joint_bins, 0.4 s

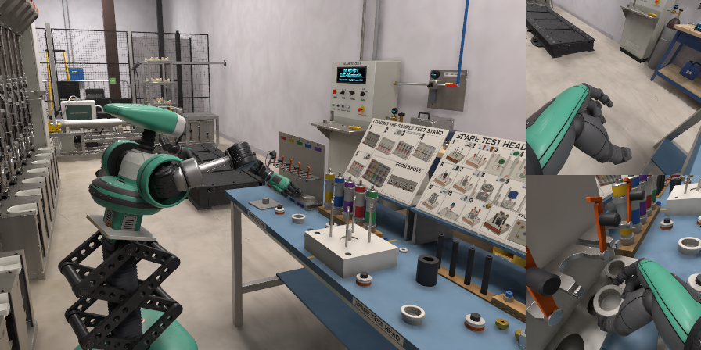R joints 125 18 -124 75 -122 83 -7, 750 -190 855, 74 -4 -67, -6 -100 -1, 35, tips 15 12 124, 15 79 125, 6 44 73, -10 41 65, -21 39 59. L joints 8 63 27 127 49 -68 90, 564 376 920, 57 -47 -68, -63 -77 1, 52, tips 15 -1 124, 15 -92 125, 6 -44 74, -10 -40 66, -21 -39 60. Torso joints 118. Base. Camera -507 -1544 1407, 60 76 -25, 79 -62 0

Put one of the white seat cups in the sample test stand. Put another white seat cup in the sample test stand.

129 128 129 127 129 128 126 51 128 134 127 129 123 127 128 128 125 128 128 125 128 129 126 128 128 128 128 128 128 128 138 128 128 128 128 128 128 128 128 128 128 128 128 128 128 128 128 128 128 128
